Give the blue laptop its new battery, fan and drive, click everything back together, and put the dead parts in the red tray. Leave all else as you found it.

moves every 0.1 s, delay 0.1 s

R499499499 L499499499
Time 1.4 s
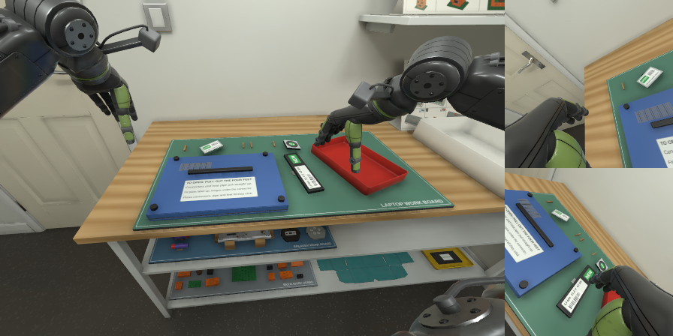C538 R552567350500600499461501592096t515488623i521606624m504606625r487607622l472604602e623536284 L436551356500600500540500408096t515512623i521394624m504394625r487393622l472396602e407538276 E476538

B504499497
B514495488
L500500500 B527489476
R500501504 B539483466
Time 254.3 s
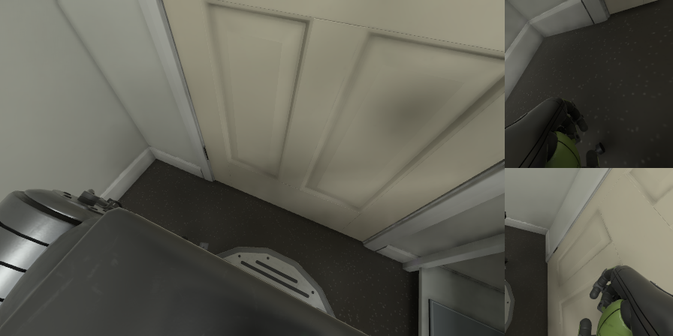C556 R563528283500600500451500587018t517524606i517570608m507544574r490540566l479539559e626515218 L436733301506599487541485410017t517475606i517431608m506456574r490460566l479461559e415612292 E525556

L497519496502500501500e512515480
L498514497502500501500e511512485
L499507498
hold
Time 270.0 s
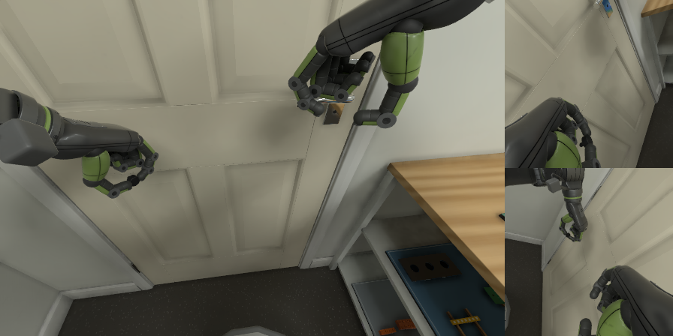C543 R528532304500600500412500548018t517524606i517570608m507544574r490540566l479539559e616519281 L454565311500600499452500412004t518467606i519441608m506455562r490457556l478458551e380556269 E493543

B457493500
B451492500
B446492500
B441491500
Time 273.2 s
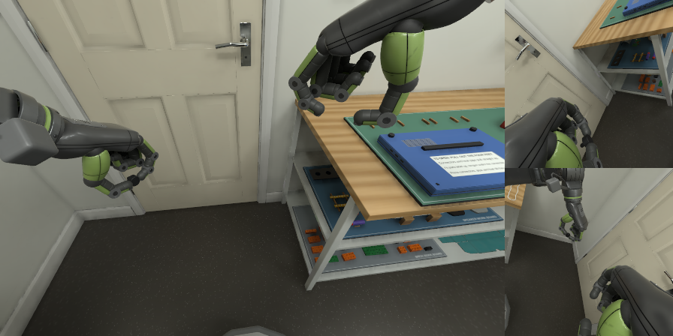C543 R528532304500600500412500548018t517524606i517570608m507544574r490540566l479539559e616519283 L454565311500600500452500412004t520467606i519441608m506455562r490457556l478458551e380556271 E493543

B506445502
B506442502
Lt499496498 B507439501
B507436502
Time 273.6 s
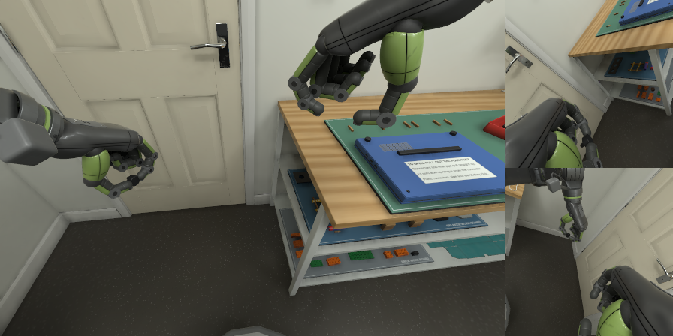C543 R528532304500600500412500548018t517524606i517570608m507544574r490540566l479539559e616519283 L454565311500600500452500412004t520467606i519441608m506455562r490457556l478458551e380556270 E493543

B507434502
B507432502
B508430502
B508429502
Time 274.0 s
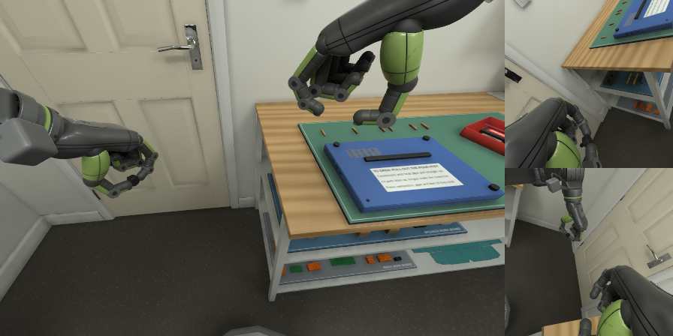C543 R528532304500600500412500548018t517524606i517570608m507544574r490540566l479539559e615519283 L454565311500600500452500412004t519467606i519441608m506455562r490457556l478458551e380556270 E493543

B508429502
B508429502
B508429502
B507429502
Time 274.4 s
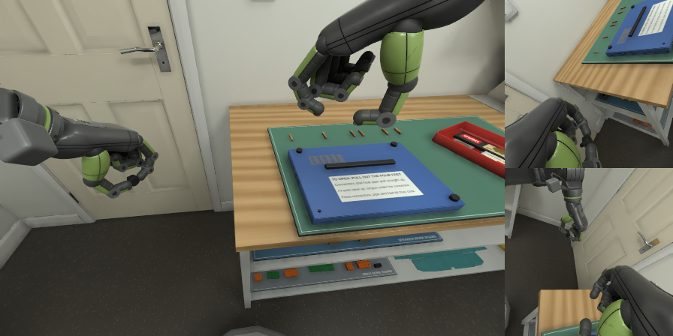C543 R528532304500600500412500548018t517524606i517570608m507544574r490540566l479539559e615519283 L454565311500600500452500412004t519467606i519441608m506455562r490457556l478458551e380556270 E493543

B507430502
B508431502
B508433502
B507435502
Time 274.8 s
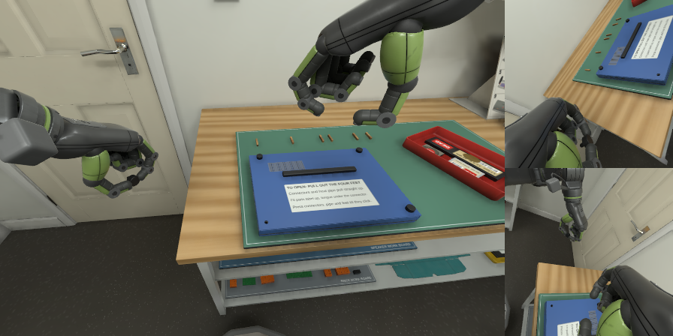C543 R528532304500600500412500548018t517524606i517570608m507544574r490540566l479539559e615519283 L454565311500600500452500412004t519467606i519441608m506455562r490457556l478458551e380556271 E493543

B507438502
B507441501
B506444501
B505447501
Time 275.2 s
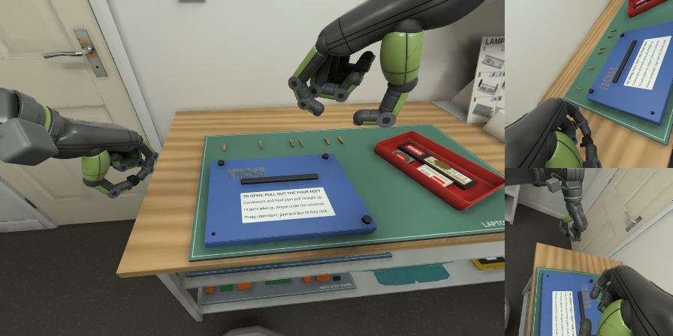C543 R528532304500600500412500548018t517524606i517570608m507544574r490540566l479539559e615519283 L454565311500600500452500412004t519467606i519441608m506455562r490457556l478458551e380556270 E493543

B505451502
B505456502
B505460501
B504464501
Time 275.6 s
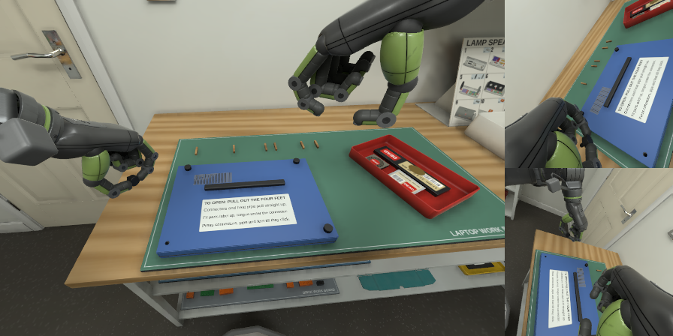C543 R528532304500600500412500548018t517524606i517570608m507544574r490540566l479539559e615519283 L454565311500600500452500412004t519467606i519441608m506455562r490457556l478458551e379556270 E493543

B503469501
B503474501
B502479500
B502485500
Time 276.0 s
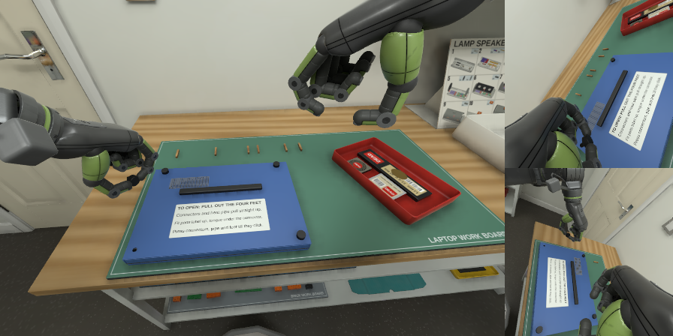C543 R528532304500600500412500548018t517524606i517570608m507544574r490540566l479539559e615519283 L454565311500600500452500412004t519467606i519441608m506455562r490457556l478458551e379556270 E493543

B501490500
hold
hold
hold
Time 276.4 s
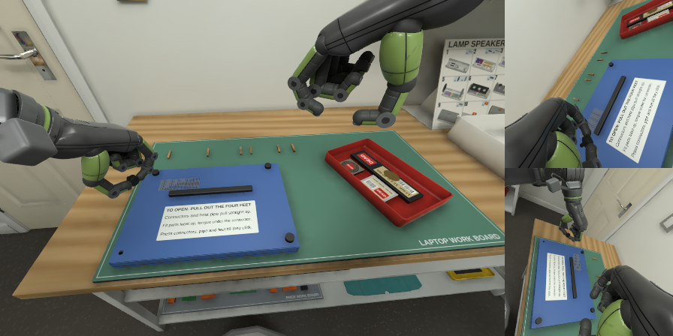C543 R527532304500600500412500548018t517524606i517570608m507544574r490540566l479539559e615519283 L454565311500600500452500412004t519467606i519441608m506455562r490457556l478458551e379556270 E493543

hold
hold
hold
L501499507
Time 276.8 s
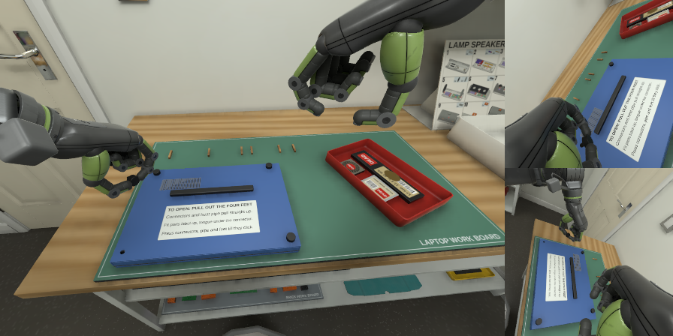C543 R528532304500600500412500548018t517524606i517570608m507544574r490540566l479539559e615519283 L454565311500600500452500412004t519467606i519441608m506455562r490457556l478458551e380556270 E493543

L501499516500499500500
L501500526
L501500536500498500500
L502500544500498500500
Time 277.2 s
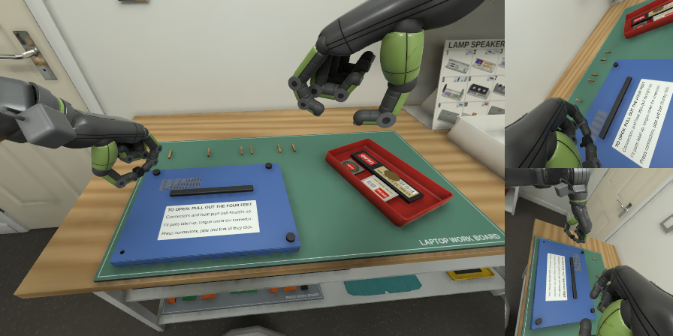C543 R528532304500600500412500548018t517524606i517570608m507544574r490540566l479539559e615519283 L454565318500600500453500412004t519467606i519441608m506455562r490457556l478458551e382556274 E493543

L503501548501498500500
L502508547501497500500
L502519542
L501533526501499500500
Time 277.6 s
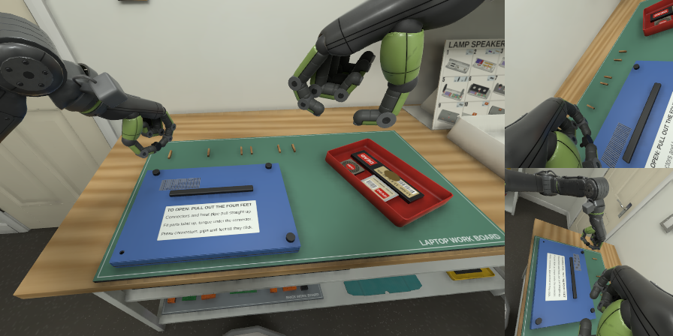C543 R528532304500600500412500548018t517524606i517570608m507544574r490540566l479539559e615519283 L455566338500600499456499410004t519467606i519441608m506455562r490457556l478458551e389558283 E493543

L500543510
L499543501
L500537499
L500527498e496511492
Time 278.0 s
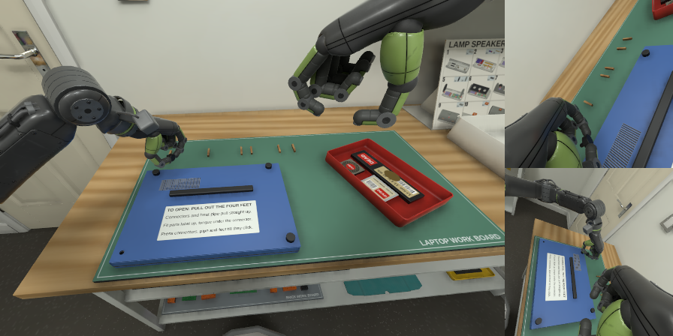C543 R528532304500600500412500548018t517524606i517570608m507544574r490540566l479539559e615519283 L455583345500600499457500410004t519467606i519441608m506455562r490457556l478458551e390567282 E493543

L500518499e496505494
L500508499
hold
hold
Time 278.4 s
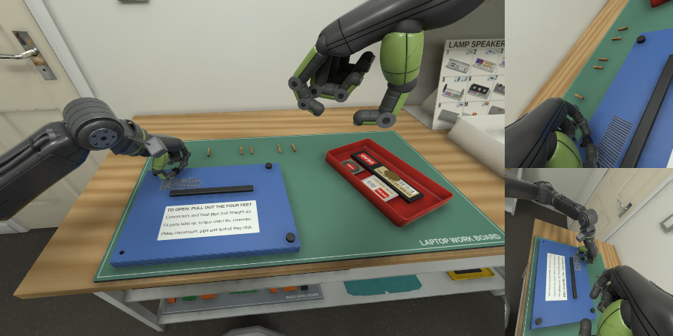C543 R528532304500600500412500548018t517524606i517570608m507544574r490540566l479539559e615519283 L456592345500600500457500410004t519467606i519441608m506455562r490457556l478458551e388570280 E493543

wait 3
L500498499
hold
L500498499
hold
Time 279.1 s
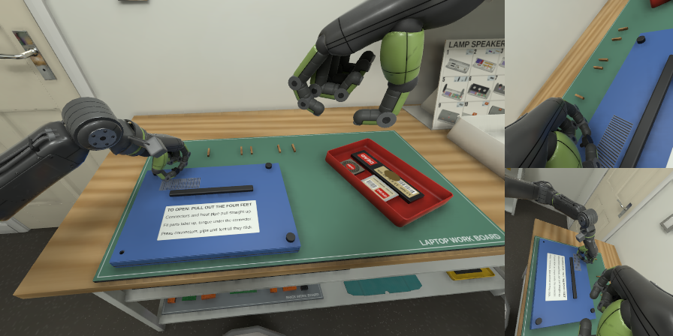C543 R528532304500600500412500548018t517524606i517570608m507544574r490540566l479539559e615519283 L455592345500600500457500410004t519467606i519441608m506455562r490457556l478458551e388570280 E493543

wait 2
L500503499
L499507498
L499509498
L500507499
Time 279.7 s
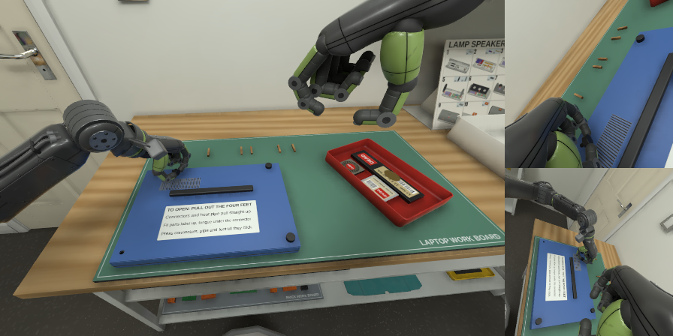C543 R528532304500600500412500548018t517524606i517570608m507544574r490540566l479539559e615519283 L455594345500600500457500410004t519467606i519441608m506455562r490457556l478458551e388571279 E493543

L500505499
L500503499
L500501499
L500500499
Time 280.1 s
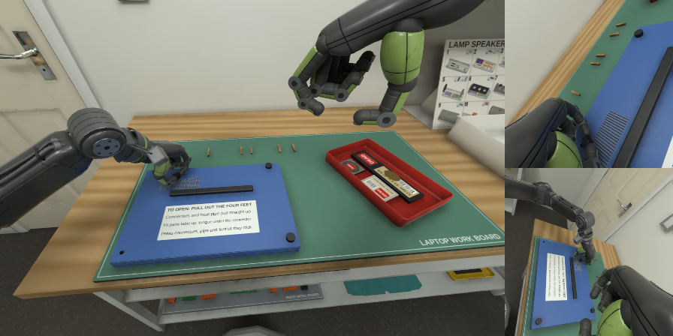C543 R528532304500600500412500548018t517524606i517570608m507544574r490540566l479539559e615519283 L455596345500600500457500410004t519467606i519441608m506455562r490457556l478458551e388572278 E493543

hold
hold
hold
L500500499
hold
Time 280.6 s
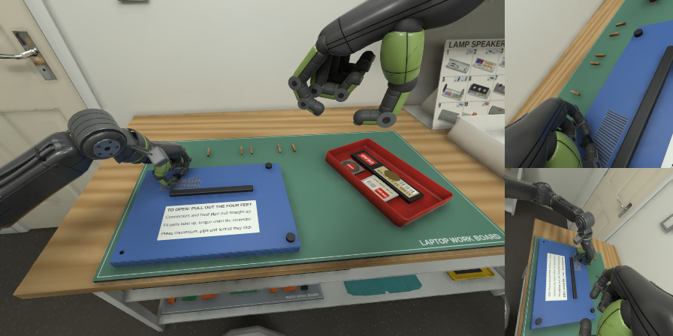C543 R528532304500600500412500548018t517524606i517570608m507544574r490540566l479539559e615519283 L455597345500600500457500410004t519467606i519441608m506455562r490457556l478458551e388572278 E493543

hold
Lt499497498i500506497
Lt500499499i500502499
Lt500501500i500499500
Lt500504501i500497500
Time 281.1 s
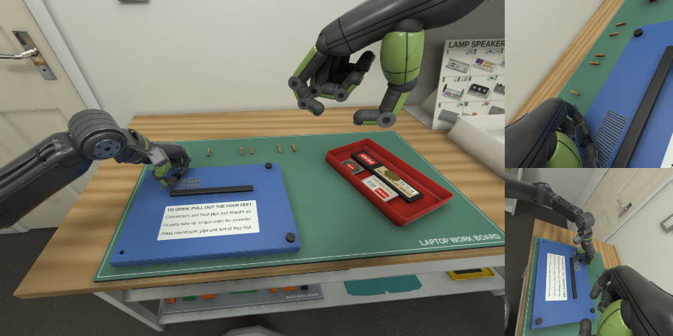C543 R528532304500600500412500548018t517524606i517570608m507544574r490540566l479539559e615519283 L455597345500600500457500410005t518467606i518440608m506455562r490457556l478458551e388572278 E493543

Lt500506500i500496499
Lt499510501i499490499m500501505r500502504l500500503
L500499500t499505500i499492500m500501506l500501503
Li499496500m500499507r500502507l501502506
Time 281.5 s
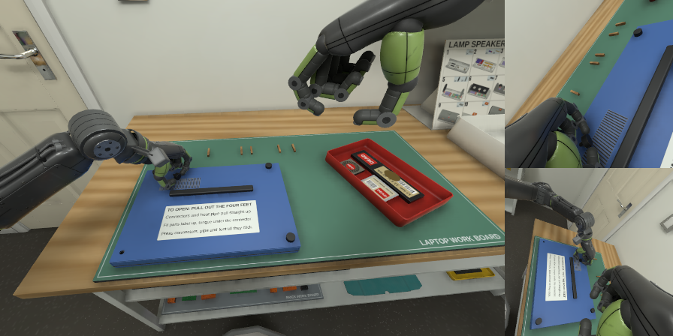C543 R528532304500600500412500548018t517524606i517570608m507544574r490540566l479539559e615519283 L455597345500600500457500410011t518472607i519437608m506455562r490457556l478458551e388572278 E493543

Lt499499499m500500506r500500504l500501503
Lm500500505r500500502l500500503
Lm500501504r500500502l500500502
hold
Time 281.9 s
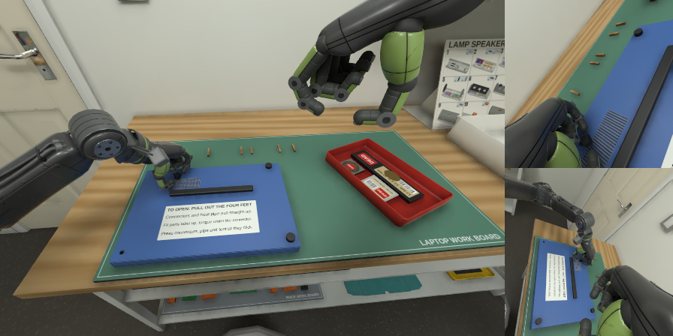C543 R528532304500600500412500548018t517524606i517570608m507544574r490540566l479539559e615519283 L455597345500600500457500410018t517476606i517431608m506456572r490459562l478460557e388572278 E493543

Lr500500502
Lr500500502l501500501
hold
Lr500501501
Ll500501501
L500499499500499501500
L500498500502499504500
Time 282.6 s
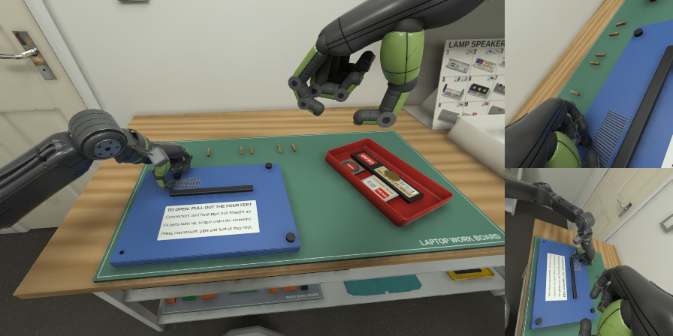C543 R528532304500600500412500548018t517524606i517570608m507544574r490540566l479539559e615519283 L455597345500600500457500410017t517476606i517431608m506457574r490460566l479461559e388572278 E493543

L500496500504500507500
L500496500506500512500
L500497499507500516500
L501498499508501518500
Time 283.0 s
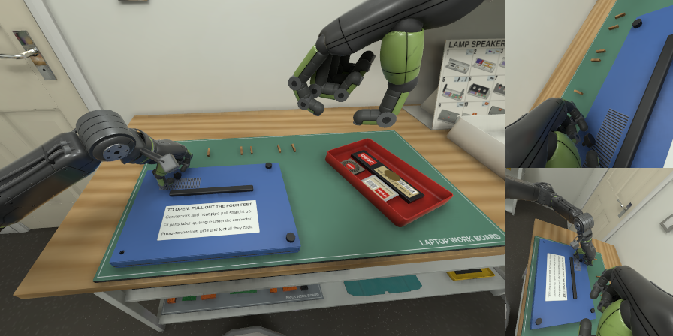C543 R528532304500600500412500548018t517524606i517570608m507544574r490540566l479539559e615519283 L455596345486599507458500409017t517476606i517431608m506457574r490460566l478461560e389571280 E493543

L501498499509500518500
L501499499509500518500
L501499499508500519500
L501499499508500518500
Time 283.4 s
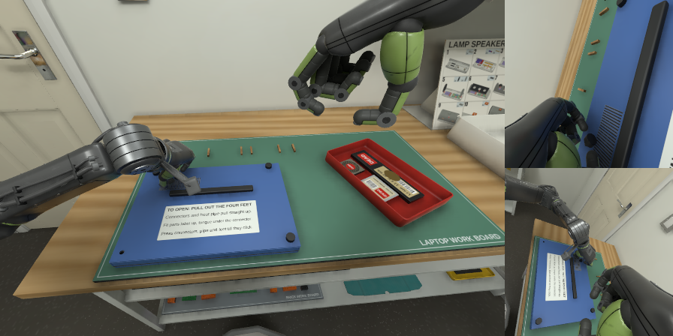C543 R528532304500600500412500548018t517524606i517570608m507544574r490540566l479539559e615519283 L454595346460589519458500409017t517476606i517431608m506457574r490460566l478461560e393569285 E493543

L501499499508500516500
L500500499506500513500
L500500499504500509500
L500499499502500505500
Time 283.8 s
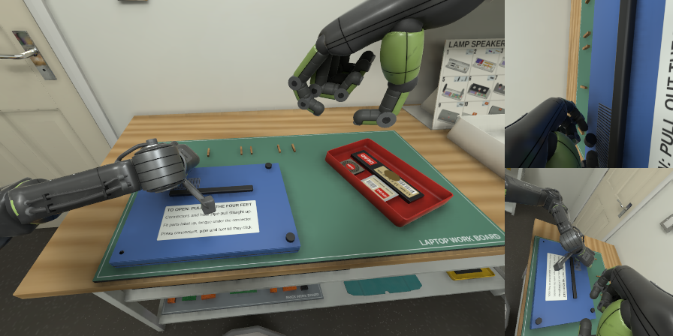C543 R528532304500600500412500548018t517524606i517570608m507544574r490540566l479539559e615519283 L453595346441576528458500409017t517476606i517431608m506457574r490460566l478461560e398567290 E493543

hold
hold
hold
L499501500
L499502500
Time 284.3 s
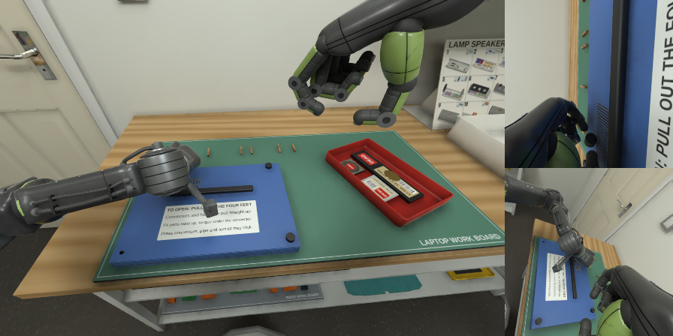C543 R528532304500600500412500548018t517524606i517570608m507544574r490540566l479539559e615519283 L454595346439574528458500409017t517476606i517431608m506457574r490460566l478461560e400567291 E493543

L499502499
hold
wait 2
Lt501495500i500505500
hold
